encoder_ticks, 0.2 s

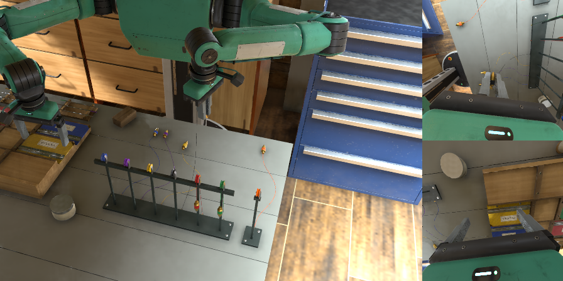R joints 93 33 -84 83 -88 98 -130, 668 -183 140, 0 0 -100, 0 -100 0, 110. L joints 112 47 -95 102 -71 100 -57, 555 243 224, -6 1 -100, 92 -38 -6, 12. Torso joints 516. Camera 1404 437 957, -71 -14 -69, -22 98 2
3108,2426,1094,2996,1042,3164,573,110,3319,2584,965,3204,1242,3184,1396,12,516

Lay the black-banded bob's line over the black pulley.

3108,2426,1094,2996,1042,3165,573,110,3320,2555,997,3143,1198,3182,1111,0,516
